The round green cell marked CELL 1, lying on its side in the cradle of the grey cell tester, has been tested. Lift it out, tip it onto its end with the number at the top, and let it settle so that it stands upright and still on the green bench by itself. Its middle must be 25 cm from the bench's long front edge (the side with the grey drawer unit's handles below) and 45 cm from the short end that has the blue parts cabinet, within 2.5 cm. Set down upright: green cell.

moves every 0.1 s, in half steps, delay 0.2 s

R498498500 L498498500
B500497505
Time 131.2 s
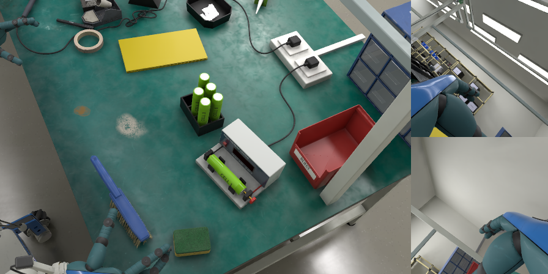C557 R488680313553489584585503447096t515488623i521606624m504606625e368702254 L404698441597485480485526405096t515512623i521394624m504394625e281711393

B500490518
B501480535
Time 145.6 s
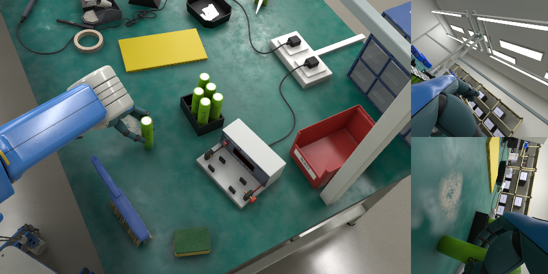C557 R481757413575558469538501593030t515525625i521569626m504569625e466658370 L384698439598485515519526405096t515512623i521394624m504394625e285712351

R484486504t500481500i500518500m500517500
R473476510
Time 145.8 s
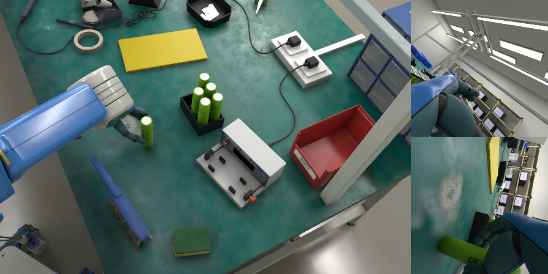C557 R480757413575558469538501593038t515521625i521574626m504574625e466658370 L384698439598485515519526405096t515512623i521394624m504394625e285712351

R453460514t500495500i500505500
R438444516
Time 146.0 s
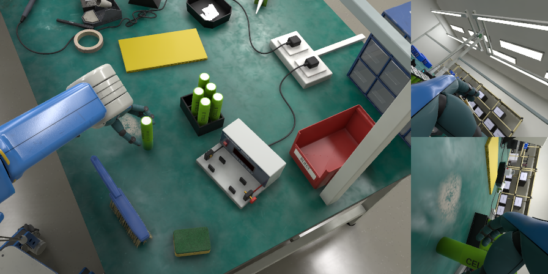C557 R478755414575558469538501593065t515507625i521587625m504587625e466658370 L384698439598485515519526405096t515512623i521394624m504394625e285712351

R427432510e481460523
R423428500e479456523
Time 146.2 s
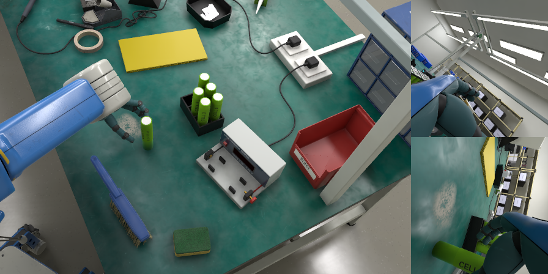C557 R473751416575558469538501593070t515505625i521590625m504589625e465656372 L384698439598485515519526405096t515512623i521394624m504394625e285712351

R434434491e482464519
R452448486500502500500e489472511
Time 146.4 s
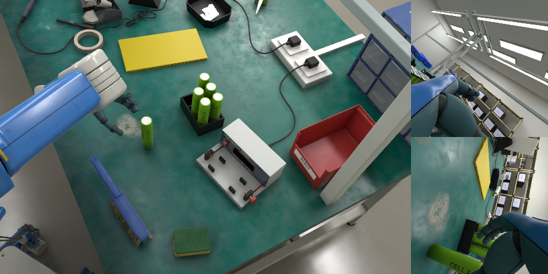C557 R465744417575558469537501593070t515505625i521590625m504589625e463652374 L384698439598485515519526405096t515512623i521394624m504394625e285712351

R476470489
hold
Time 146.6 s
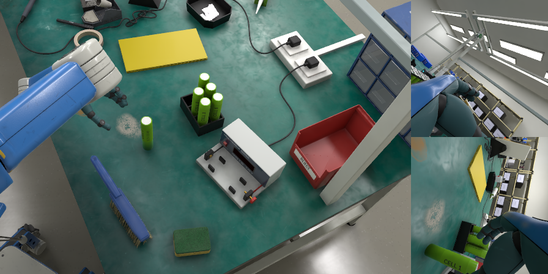C557 R458738416575558469538501593070t515505625i521590625m504589625e461648376 L384698439598485515519526405096t515512623i521394624m504394625e285711351

hold
hold
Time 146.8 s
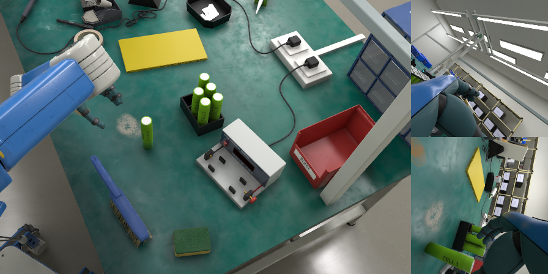C557 R456735415575559469538501592070t515505625i521590625m504589625e461646377 L384698439598485515519526405096t515512623i521394624m504394625e285712351

hold
hold
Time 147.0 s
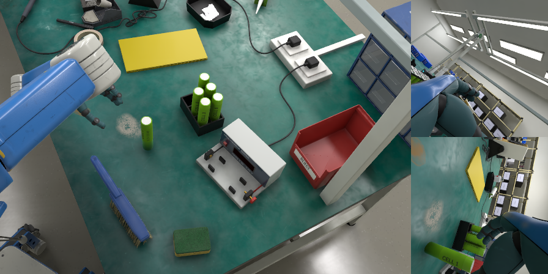C557 R456735415575558469538501592070t515505625i521590625m504589625e461646377 L384698439598485515519526405096t515512623i521394624m504394625e285712351

R499498496
hold
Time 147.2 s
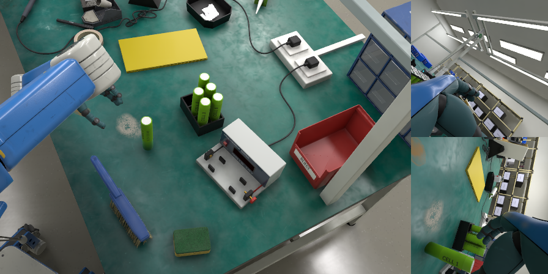C557 R456735415575558468538501592070t515505625i521590625m504589625e461646377 L384698439598485515519526405096t515512623i521394624m504394625e285712351

R500500498
hold
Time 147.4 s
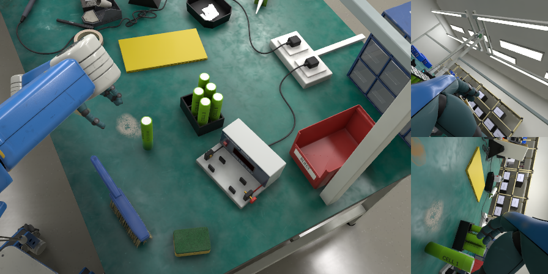C557 R456735415575558468538501592070t515505625i521590625m504589625e461646377 L384698439598485515519526405096t515512623i521394624m504394625e285712351

R500498498
hold
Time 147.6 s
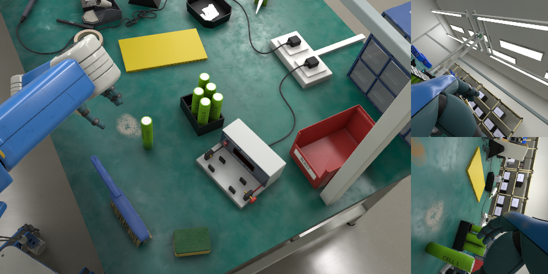C557 R456736415575558468538501592070t515505625i521590625m504589625e460646377 L384698439598485515519526405096t515512623i521394624m504394625e285712351

hold
hold
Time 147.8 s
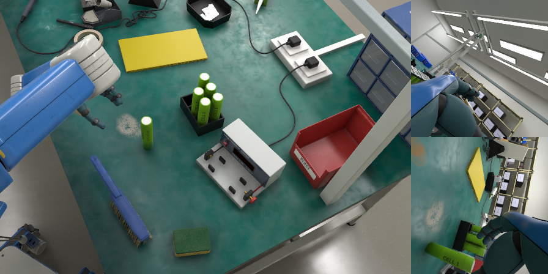C557 R456736415575558468538501592070t515505625i521590625m504589625e460646377 L384698439598485515519526405096t515512623i521394624m504394625e285712351

hold
hold
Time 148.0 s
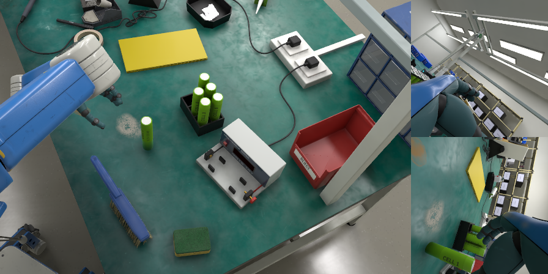C557 R456736415575558468538501592070t515505625i521590625m504589625e460646377 L384698439598485515519526405096t515512623i521394624m504394625e285712351

hold
hold
